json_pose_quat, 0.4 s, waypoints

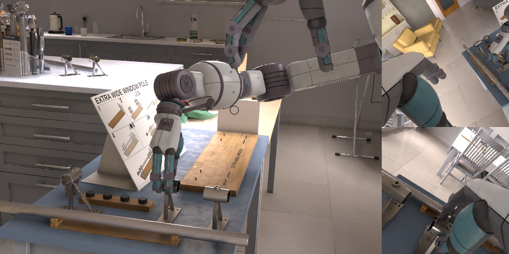R 732 306 92, 1 0 -100, 0 100 0, 31, tips 22 32 153, 34 84 155, 9 83 155. L 465 583 445, 0 0 -100, -100 0 0, 119, tips 21 14 152, 34 -130 154, 9 -130 154. Base. Camera 423 1382 533, 22 -94 -26, -97 -24 3
{"right": {"position": [0.732, 0.306, 0.092], "rotation": [0.003, 0.002, 1.000, 0.000], "gripper": 0.031, "thumb": [0.022, 0.032, 0.153], "index": [0.034, 0.084, 0.155], "middle": [0.009, 0.083, 0.155]}, "left": {"position": [0.465, 0.583, 0.445], "rotation": [0.001, -0.707, 0.707, -0.002], "gripper": 0.119, "thumb": [0.021, 0.014, 0.152], "index": [0.034, -0.130, 0.154], "middle": [0.009, -0.130, 0.154]}, "base": [0.000, 0.000, 0.000]}

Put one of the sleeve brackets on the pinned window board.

{"right": {"position": [0.732, 0.306, 0.096], "gripper": 0.014, "thumb": [0.023, 0.051, 0.148], "index": [0.033, 0.075, 0.152], "middle": [0.009, 0.075, 0.151]}, "left": {"middle": [0.008, -0.130, 0.154]}}
